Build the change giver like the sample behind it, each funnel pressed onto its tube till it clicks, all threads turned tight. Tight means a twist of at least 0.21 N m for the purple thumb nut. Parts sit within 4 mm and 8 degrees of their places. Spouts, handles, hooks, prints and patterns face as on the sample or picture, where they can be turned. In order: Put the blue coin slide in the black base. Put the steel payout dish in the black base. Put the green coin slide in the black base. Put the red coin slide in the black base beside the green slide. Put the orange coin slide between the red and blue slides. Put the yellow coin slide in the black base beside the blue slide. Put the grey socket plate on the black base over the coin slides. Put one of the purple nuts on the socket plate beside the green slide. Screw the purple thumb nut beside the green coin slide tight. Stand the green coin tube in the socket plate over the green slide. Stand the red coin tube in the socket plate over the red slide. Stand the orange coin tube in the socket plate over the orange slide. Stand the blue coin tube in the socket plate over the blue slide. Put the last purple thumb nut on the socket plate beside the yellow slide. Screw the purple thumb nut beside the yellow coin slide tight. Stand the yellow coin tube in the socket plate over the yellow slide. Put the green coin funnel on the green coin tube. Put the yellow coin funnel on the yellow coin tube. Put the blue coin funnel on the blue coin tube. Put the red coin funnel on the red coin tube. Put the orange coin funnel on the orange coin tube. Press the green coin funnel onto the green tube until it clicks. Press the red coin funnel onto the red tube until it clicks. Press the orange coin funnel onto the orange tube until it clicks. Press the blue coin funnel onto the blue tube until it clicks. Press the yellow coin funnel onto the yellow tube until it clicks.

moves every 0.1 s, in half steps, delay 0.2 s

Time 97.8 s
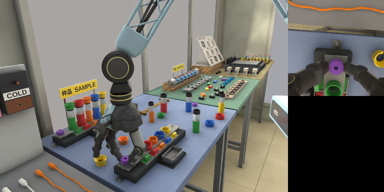C518 R481591384500600500424500565024t500475675i530595676m500523678r470596676e555432387

R502500499500576500500e501502471
R500500500500546500500
hold
hold
hold
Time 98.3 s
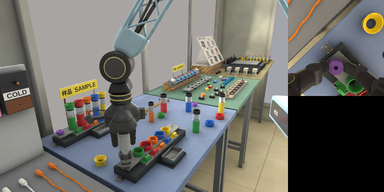C518 R481591384500600500488500599024t500475675i530595676m500522678r470596676e555432378

R502498499500502500500t500507498m500488496
R502498499502506500500t500501500m500499500
Rt500499500m500501500
R500498500
Rt500499500
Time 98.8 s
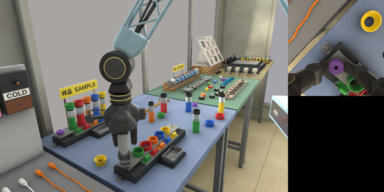C518 R481591383500600501491499600026t500475676i530595676m500524678r470596676e555432377

R500500500500494500500t500499500m500500499
R500498500500468500500t500496499m500502499
R500498500500436500500m500503499
R500496502498410500500t500498500m500502500
R500494500498398500500t500499500i500510495r500509495
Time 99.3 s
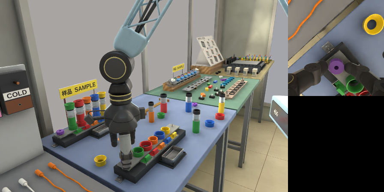C518 R481591383500600501477499597030t500472675i530595676m500526677r470596676e555432378

R500494500500392500500i500517491m500501501r500517490
R500494500500390500500t500499501i500517490r500521487
R500498500500390500500i500516489r500516489
R500498502500390500500i500514490r500513490
R502500500500392500500i500512491r500508493
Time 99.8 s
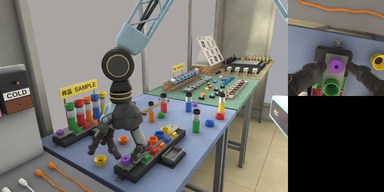C518 R481590383500600501409500541035t500470676i530610668m500528678r470614666e556431389

R500500500498394500500r500506495e498510557
R500500500499396498500i500503497
R500500502500396498500
R500500500500396500500i500501499
R500500500500396500500i500504496
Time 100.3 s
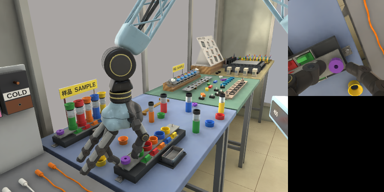C518 R481590384501600500414501449036t500469676i530623658m500528678r470624657e556433402

R500500502500396500500i500503497
R500500500500394500500i500504496e496518559
R500500500500394500500
R501502502500396500500i500503497
R500504500500396500500i500503497
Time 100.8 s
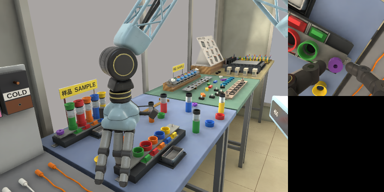C518 R481590383500600501481501402036t500469676i530621660m500528678r470625657e555436414

R500506498500398498500
R498506500500408498500
R500506500498422500500i500503497
R500504500498452500500
R501502502500482500500
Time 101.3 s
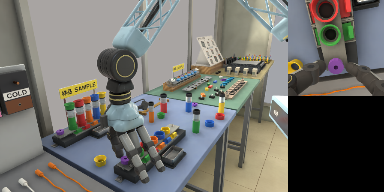C518 R481591383501600501570500429036t500469676i530620661m500528678r470625657e554443428

Ri500503497
hold
R500500500t500502500i500506495m500499500
R500500500500504500500t500506500m500495500
R500500498500506500500
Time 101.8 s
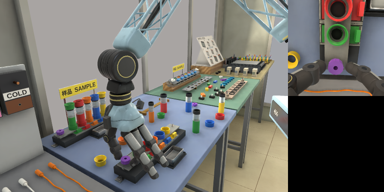C518 R481591384501600500579500439035t500469676i530618663m500528678r470625657e553445431

Rt500506500m500495500
R500500500500506500500t500501500m500495500
R500500500500524500500m500499500
R500500500500548500500t500506498i500499500m500492497r500498502
R500500500500574502500t500513496i500496503m500484494r500494505
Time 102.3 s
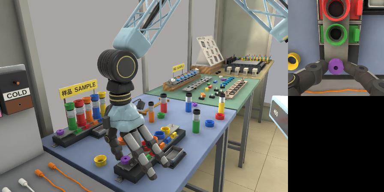C518 R481591384501600500576500435026t500474676i530624658m500524679r470625657e553444430

R500500500500594500500t500518494i500492506m500477491r500493506
R502498500500604500500t500516494i500492506r500493506e503478453
R500500500500606500500t500516494i500495504m500477491r500492506
R502498500500604500500i500498502r500492506
R500498500500604500500i500499500r500492506
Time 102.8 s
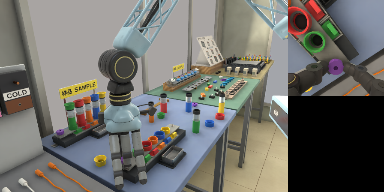C518 R481591384501600500521500402023t500475676i530612667m500522678r470619662e554440421

R500500500500606500500r500492505
R502498499500608500500i500498501
R502500499500608500500i500494504r500497502
R500500500500608500500i500493504r500496502
R500500500500610500500i500495503r500495503
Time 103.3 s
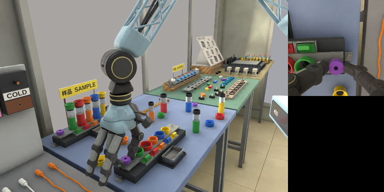C518 R481591384500600500427500432023t500476676i530608670m500522678r470606671e554435408

R500500498500610498500r500497502
R502500499500610498500i500498501r500497502
R502500500500610500500
R502500500502610500500r500500499
R500500498500608500500e501498455
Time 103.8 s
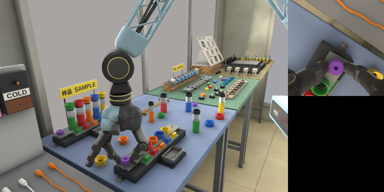C518 R481592384501600500403501522023t500476676i530601674m500522678r470602674e554433394

R500500498500608498500i500498500r500500499
R502500500500608498500r500496502
R500500500500596498500i500498501r500494503
R500500498500576500500i500496502r500494503
R500500500500544500500
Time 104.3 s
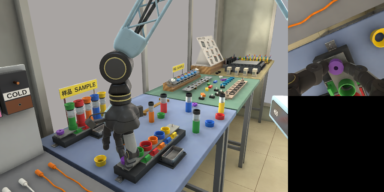C518 R481591384501600500462500593023t500476676i530598675m500522678r470600674e555432382

hold
R500500500500502500500
hold
Rt500512496m500482494
R500498500500502500500t500504499m500494498
R500496500500506500500t500499500m500500501
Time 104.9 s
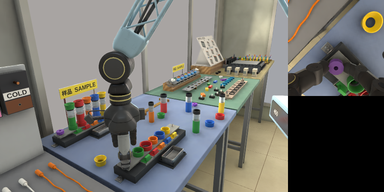C518 R481591384501600500489500599023t500476676i530595677m500522678r470595676e555432378

Rm500501500
Rt500499500
Rt500499500m500500499
R500500500500494500500t500497499m500502499
R500498500500468500500t500495499m500504499
R500498500500438500500t500496500
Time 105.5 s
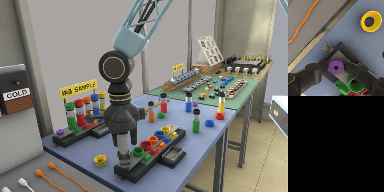C518 R481591383501600500491500600028t500474676i530595677m500525678r470595676e555432377

R500496502500410500500i500509496m500502500r500508496
R502494500500396500500i500517491r500517491
R500494500500392500500i500517490r500517490
R500496500500390500500i500515490r500516489e503500554
R500498500500390500500i500513490r500512491
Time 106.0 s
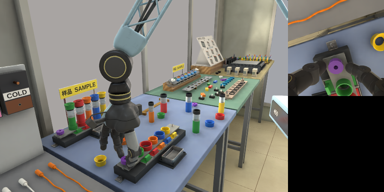C518 R481591384501600500446500584035t500469676i530599675m500528677r470598675e555432384

R501498502500390500500i500512490r500512491
R500498500498392500500i500509493
R500500500498392500500r500504496
R500502502500392500500
R502500500500392500500r500501499
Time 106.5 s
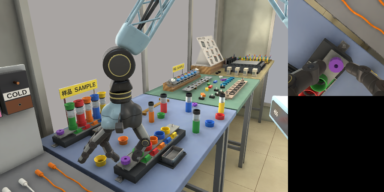C518 R481590383500600501400500493035t500469676i530622659m500528678r470623658e556432397

R500500500500394500500
R500500502500396500500
R500500500500396500500
R500500500500396498500
R500500500500396498500e494522558
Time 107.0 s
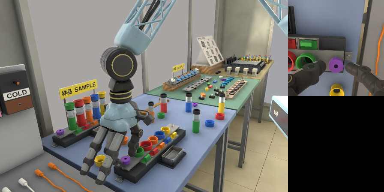C518 R481590384500600500448500415035t500469676i530624657m500528678r470625657e556435409

R500502500500396500500
R500504500500396500500
R500506500500398500500
R498506500500408500500
R500506500498424500500
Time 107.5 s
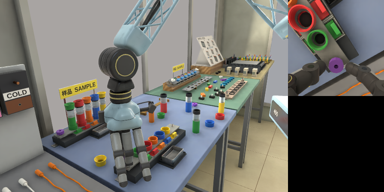C518 R481590384500600501537501407035t500469676i530624657m500528678r470625657e555440423

R500502500500456500500
R500502500500484500500
hold
hold
R502500500500504500500t500502500
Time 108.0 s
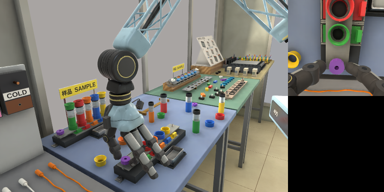C518 R481591384500600500580500440035t500469676i530624657m500528678r470625657e554444431

R502502499500508500500t500505500m500496501
Rt500505500m500492501
R500500500498506500500t500505500m500495500
R500500500498526500500t500499500m500495500
R500500500500552500500t500503499m500495498
